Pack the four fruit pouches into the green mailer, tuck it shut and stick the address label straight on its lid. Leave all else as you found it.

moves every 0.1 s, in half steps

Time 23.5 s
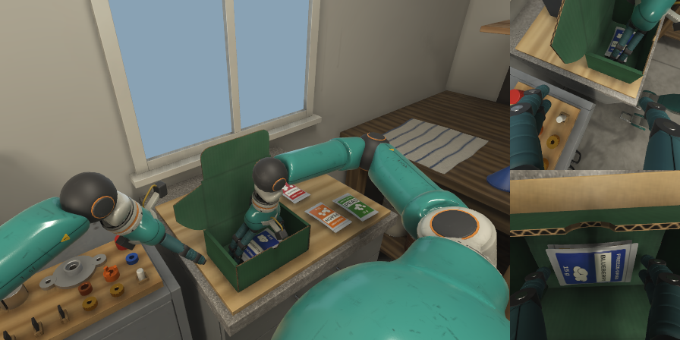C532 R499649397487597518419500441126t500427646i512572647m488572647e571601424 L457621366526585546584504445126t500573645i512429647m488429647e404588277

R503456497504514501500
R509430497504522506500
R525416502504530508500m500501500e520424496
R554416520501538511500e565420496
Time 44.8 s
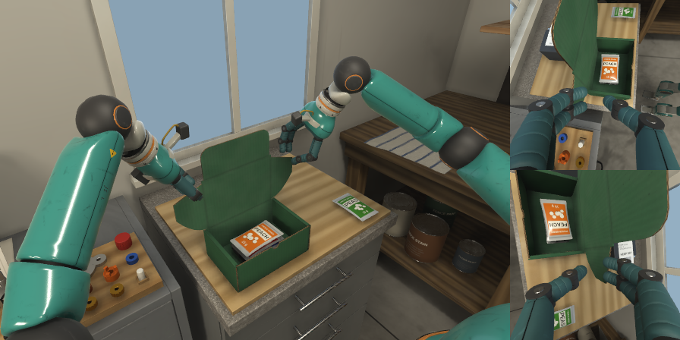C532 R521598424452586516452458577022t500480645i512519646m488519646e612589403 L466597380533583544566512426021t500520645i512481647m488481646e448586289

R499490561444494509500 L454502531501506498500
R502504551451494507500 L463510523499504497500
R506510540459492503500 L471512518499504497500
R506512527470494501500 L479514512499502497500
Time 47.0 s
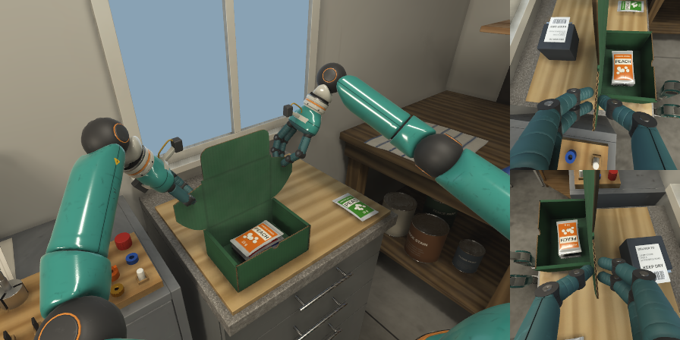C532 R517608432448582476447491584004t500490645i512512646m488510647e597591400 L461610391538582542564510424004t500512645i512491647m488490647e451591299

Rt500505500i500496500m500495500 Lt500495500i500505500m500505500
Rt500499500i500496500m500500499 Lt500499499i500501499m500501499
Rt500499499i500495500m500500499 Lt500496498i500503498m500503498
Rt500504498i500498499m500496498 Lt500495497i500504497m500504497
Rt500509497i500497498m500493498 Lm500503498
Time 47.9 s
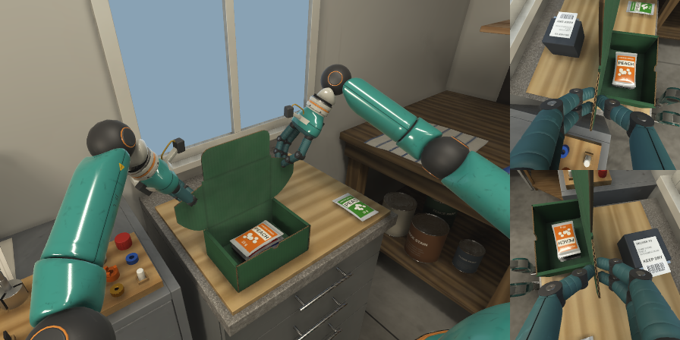C532 R518608430446583484460492591000t500493646i512508646m488509647e603594402 L463610390532583547575509434000t500509645i512494646m488492647e450591295

R510502476496544499500m500492497 L518500483499456497500
R506502475496546499500 L522500486497454495500
R504502476494548500500 L523500489497452495500i500503499m500507497
R500502475494548500500 L523500493498452493500
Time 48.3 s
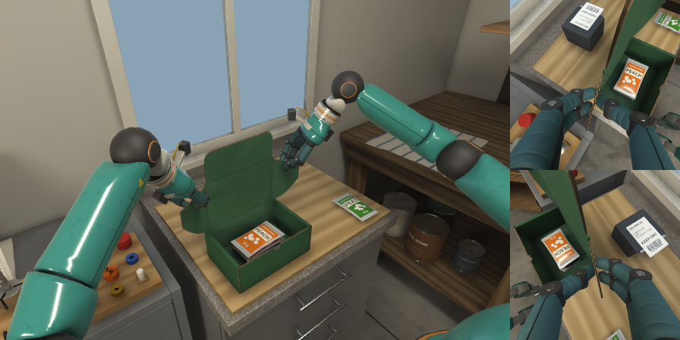C532 R520609426444583501494494600000t500493645i512508646m488510648e613597404 L466610386516583554593506463000t500509645i512494646m488490647e447589287

R498502474494546500500 L527500496498454493500
R496502475494546500500 L528502499498454493500
R493502477493546502500t500505498m500490496 L527500501501454492500
R493502477493546502500 L527502501501454492500t500497498m500509496
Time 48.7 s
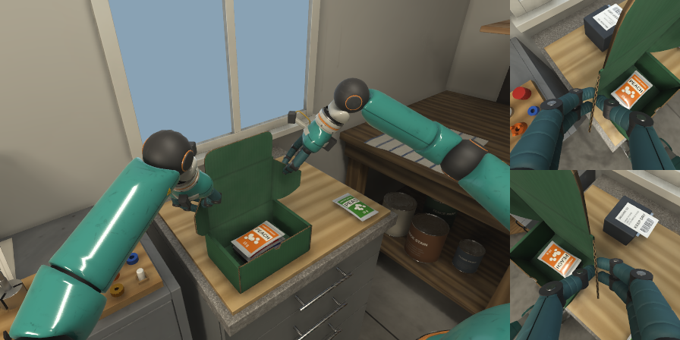C532 R519609421446583517528499596000t500493645i512509646m488509647e615597405 L470610385501583556600501497000t500508645i512493647m488491647e447587286

R491504476493546502500e488488498 L528504503501454492500
R489504475492548504500 L530504504501454492500
R490506473492548504500 L530504504503454492500
R491510472492546504500 L532506504503454492500i500506498m500506498
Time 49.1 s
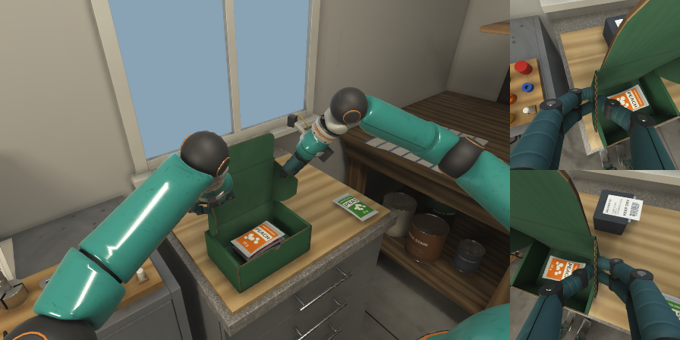C532 R518609416452582530559505581000t500493646i512510646m488509647e613596404 L475611385486582555595496531000t500509644i512492647m488493646e449585290

R492514468494540506500 L535512501505458491500
R499520464495530509500 L537518491507470492500
R508528465499516510500 L535526482510484495500m500504498e497504495
R515534467500504513500 L528534478513496498500e489510475
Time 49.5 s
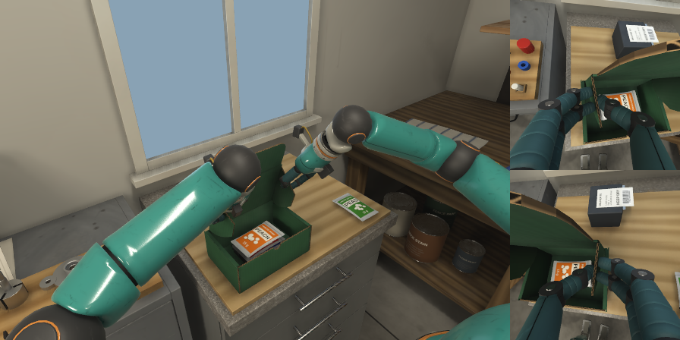C532 R519613409452579538572511568000t500493646i512511646m488508647e611598404 L482615382478579557587489548000t500509645i512490647m488494646e450585292

R518538470502498513500 L524538479515504501500
R518542477506494515500 L520540479516508501500m500502500
R515542480509492516500 L515544480516508503500
R515544482510494514500e544536502 L513546481517506506500
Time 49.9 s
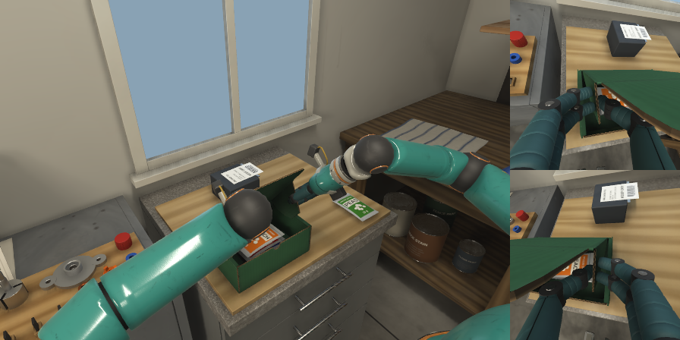C532 R523621404442571541569515571000t500493646i512511646m488508647e621606405 L485623376479571567589485544000t500509645i512490647m488494646e447589285

R513546485510496514500e539534498 L511548487516506508500
R510544489511496512500e531538496 L508544490515504507500
R507536492510498508500e518544496 L506538494511502506500
R501520496507498504500 L504522499505502504500
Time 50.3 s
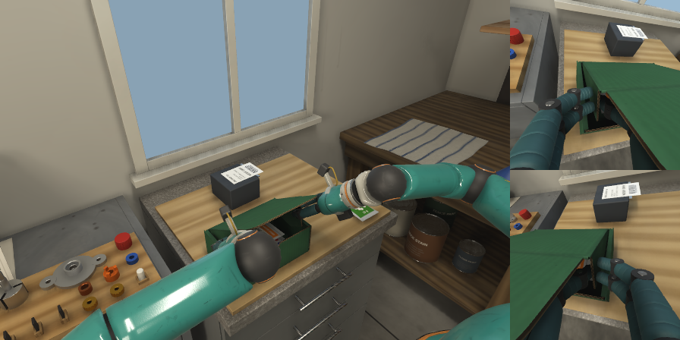C532 R525629402437563545566515573000t500492646i512510646m488508647e627614405 L487630374477563574590485541000t500509645i512490647m488493647e445594280

Rt500505498i500496499m500495498 Lt500497499i500506498
Rt500501500i500499500m500499500 Lt500499500i500502500m500501500
Rt500499500i500501500m500501500 Lt500501500i500499500m500499500
Rt500498500i500502500m500502500 Lt500502500i500498500m500497500
Rt500496500i500503500m500503500 Lt500504500i500497500m500496500
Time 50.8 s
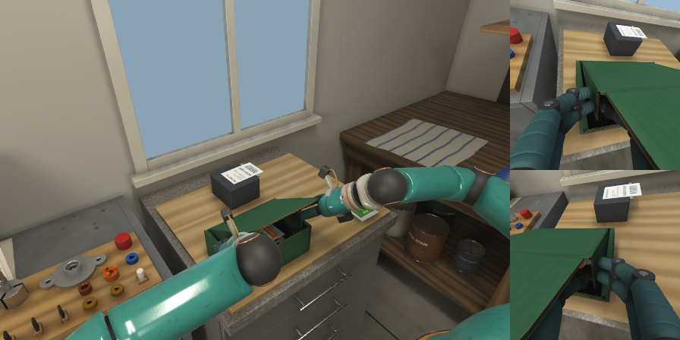C532 R525629401436562545566515574003t500491646i512512647m488509647e628615404 L487631374477563575590485540004t500511645i512488648m488492647e445595280

Rt500495500i500504500m500504500 Lt500505500i500496500m500495500
R500500500t500492499i500508500m500508499 Lt500505500i500494499m500491499
Ri500506500m500507499 Li500496498m500492499
Ri500503500m500506499 Lt500502500i500498499m500493499
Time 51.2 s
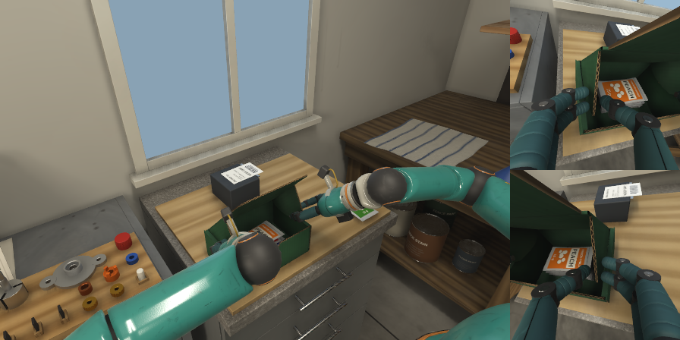C532 R525629401436562545566514574017t500484646i512519647m488517647e627615404 L487631374478563574591485540016t500516645i512483647m488484646e445595281

Ri500498500
R502500501m500499500 L499500497t500501500i500501500m500499500
R511492497e503512499 L499494489i500502500m500502501
R520486492501500498500e505518497 L497490478m500503501
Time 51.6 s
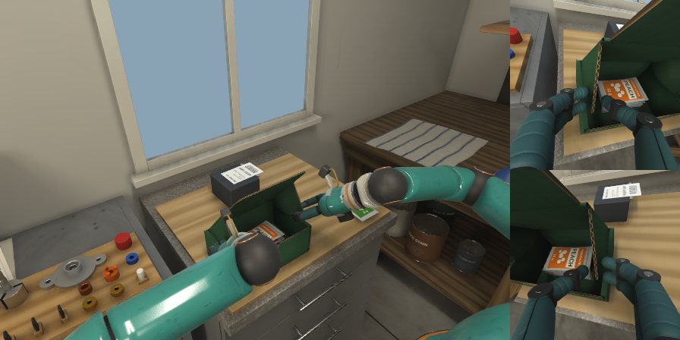C532 R526629401436562545566514574018t500482645i512517647m488518646e628616404 L487630373478563574591485540018t500517645i512483647m488481646e445594280

R526482485504492493500m500498500e509500499 L479496468497506495500i500501500
R531476483511484485500t500505500i500495500m500496500 L454508466496512488500t500496501i500505500m500504500
R535466476516476476500m500496500 L426514475491514478500m500506500
R534452473520472471500t500499500i500495500m500496500 L406504496486514472500t500501500i500505500m500506500
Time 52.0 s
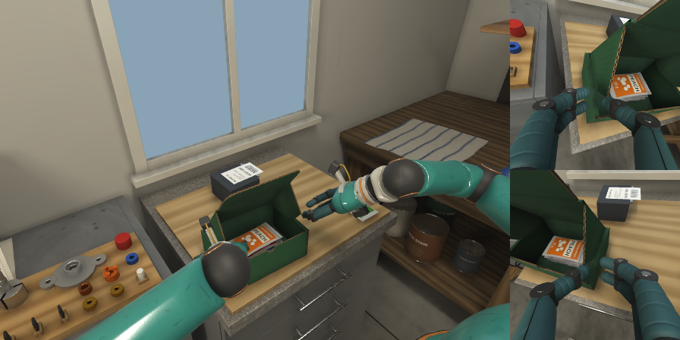C532 R533623397438566543558502581012t500485645i512514647m488515646e630612405 L479632367488567573591479535013t500515646i512486647m488485647e444590262

R524440472523466468500t500497500i500495500m500496500 L404488540484512467500t500503500i500505500m500506500
R511434474524464466500i500495500m500496500 L416480580482508466500i500505500m500506500
R493432477522466465500i500495500m500496500 L444478604481506468500i500505500m500506500
R479436476522466467500i500495500m500495500 L470480610480504472500i500505500m500506500e508518633
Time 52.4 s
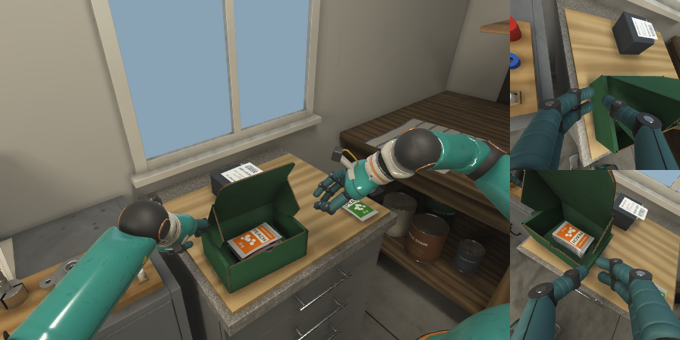C532 R536612392444572541537478590011t500483645i512509647m488511646e625597405 L463629378507576565587463532010t500518646i512491647m488491647e444591271

R468436475522466467500i500495500m500495500 L498490613477504473500t500496499i500502499m500502499
R461436477522464467500i500497500m500495500e437416479 L523500613475504473500t500496500i500503500m500503500
R456436481524464466500t500502499i500499499m500499499e440410471 L552522602475502473500t500494500
R451438484524464466500t500506498i500497498m500498498e440412465 L575538586477500475500t500495500m500501500
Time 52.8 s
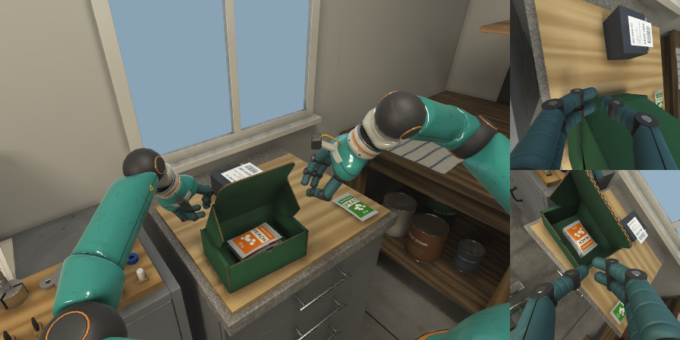C532 R528596387454579540501456590005t500483645i512504647m488506646e611580401 L467628404529582549578451538002t500514646i512495647m488495647e453594303

R444444485524462466500t500505500i500499500m500498500e442418458 L583550561475498479500t500494500
R438450490523462468500i500500501e439432454 L577548541479498480500t500494500
R438460496520466471500t500502501 L561538525486498485500t500495500
R442476502518472472500t500504500 L542532514489498490500t500498499i500502499m500502499
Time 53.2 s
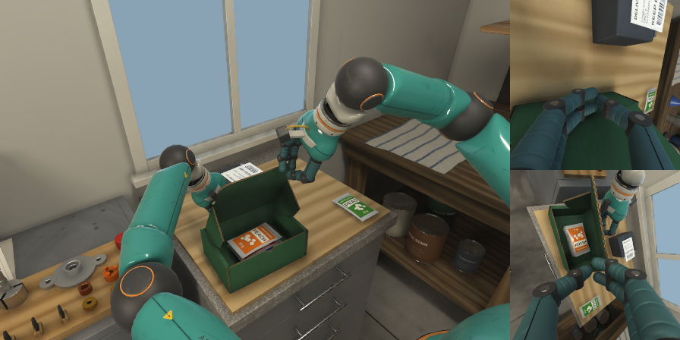C532 R515586384464583542466446577000t500488645i512504647m488504646e598566392 L484638414540584536571446546000t500508646i512496647m488496647e463599319

R454482506515478480500t500504500 L521512507t500496497i500504498m500504498
R469490504511484487500t500504500 L508506501499500497500t500495497i500505498m500505498
R484494503506492494500t500504501
Rt500501500i500499499m500499500 Lt500499500i500501500m500501500
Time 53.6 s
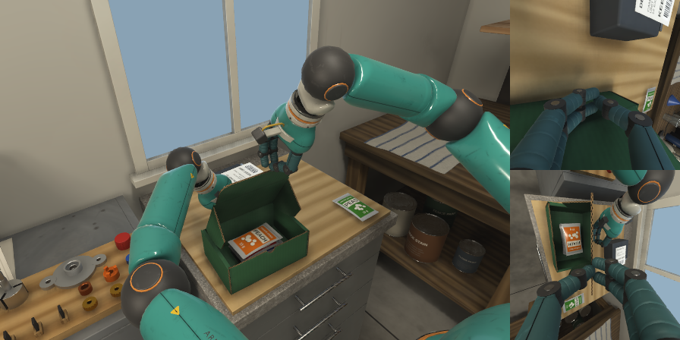C532 R508583385468584544451446568000t500492645i512504647m488504646e590563387 L486640415543584534569446548000t500506644i512498646m488498646e465599321

Rt500504498i500496498m500496499
Rt500505497i500495498m500496498 L502500501i500501499
Rt500507497i500495498m500495498 Lt500498499
R498502499t500503499i500498499m500498499
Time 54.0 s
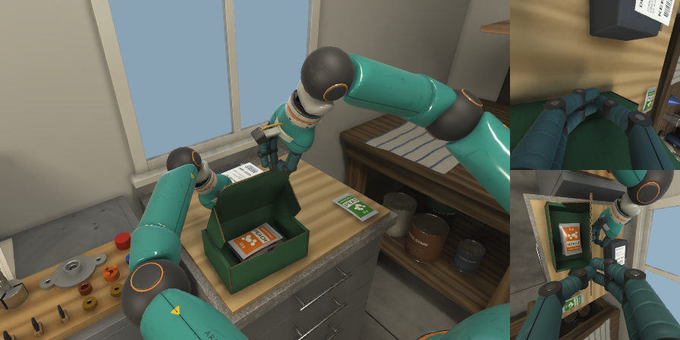C532 R508583385468584545451445568000t500494645i512502646m488502646e590563387 L486640415543584534569446548000t500507645i512497646m488497646e465599321

R495504496500504500500t500501500i500499500m500499500e496494494
R491506495500506500500e493488489
R492506493500506500500e493488489
R492508493500506500500e491494491
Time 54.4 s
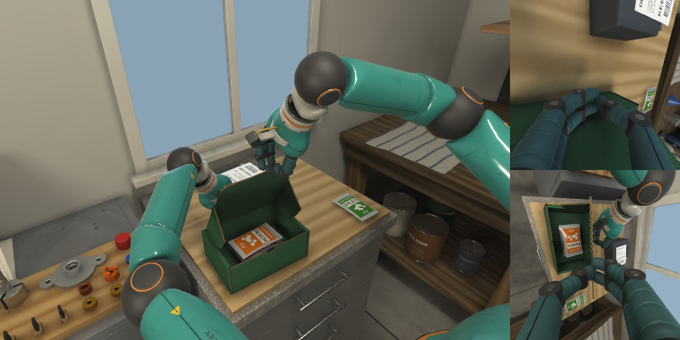C532 R506584384470584546454445570000t500493645i512503647m488503646e589561385 L486640415543584534569446548000t500507645i512497646m488497646e465599321

R492506493500506500500i500499499m500499499e491494491
R491508495500506500500e491496491
R492506497500506500500e494494492
R496508501t500502499e496504499
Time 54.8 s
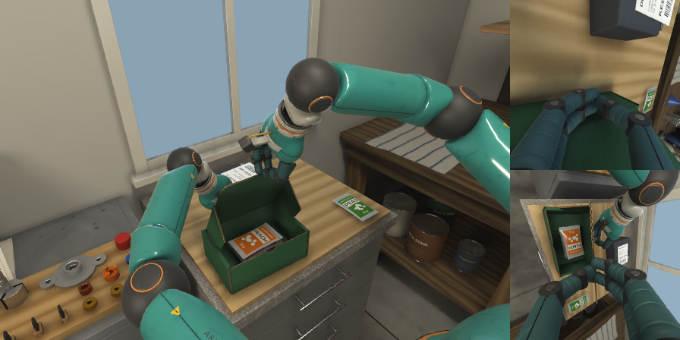C532 R505586384472584547457445572000t500493645i512503646m488503646e587560383 L486640415543584534569446548000t500507645i512497646m488497646e465600321

R497506503e499504502
R498512506
R499508504
R499510504
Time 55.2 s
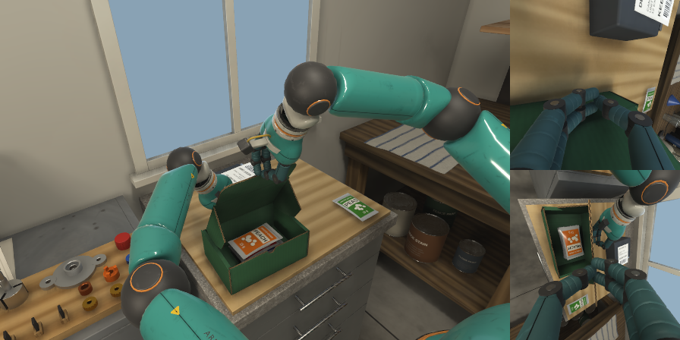C532 R504587384472584547457445572000t500494645i512503646m488503646e586561384 L486640415542584534569446548000t500507645i512497646m488497646e465599321

R500500500t500506497i500495498m500495498
Rt500514493i500489495m500489495
Rt500519489i500485492m500485492
hold
Rt500516490m500487493
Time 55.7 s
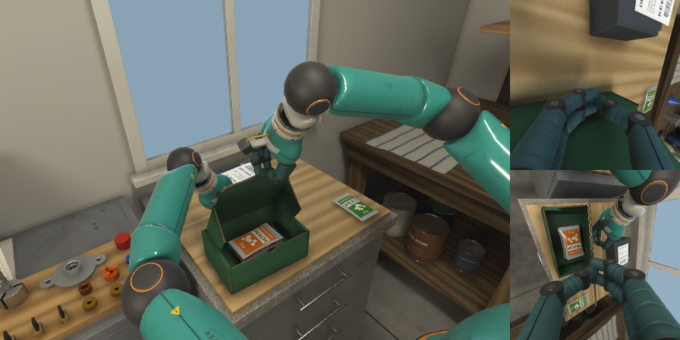C532 R504587384472584547457445572000t500497644i512501645m488501645e586561384 L486640415543584534569446548000t500507645i512497646m488497646e465599321

Ri500485493m500486493
hold
R504506495501500503500 L498500499500504500500
R508512488503500503500m500486493 L499500497500508500500
R511520480507500504500 L499500497500512500500
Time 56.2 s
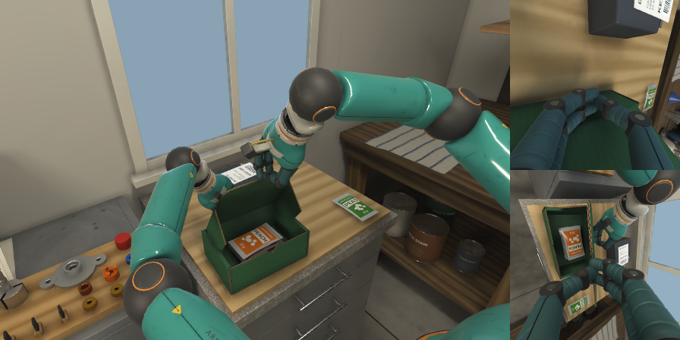C532 R505589382471582548458443571000t500496644i512500645m488500645e587561384 L486640414544584532571445545000t500507645i512497646m488497646e466599321

R515528475513500506500 L499500497500512500500
R518540470518500510500
R520548466521500513500 L498500499500502500500
R519556468521500513500
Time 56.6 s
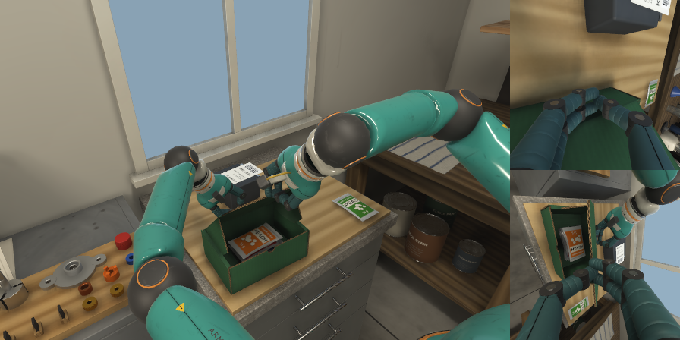C532 R510596375464572559463431562000t500496644i512500645m488500645e589562386 L486640414545584531573446541000t500507645i512497646m488497646e467599322

R515560473518500510500
R511560480516500509500e494502498
R506562487516500509500e492492491
R504564495520500511500e482502490
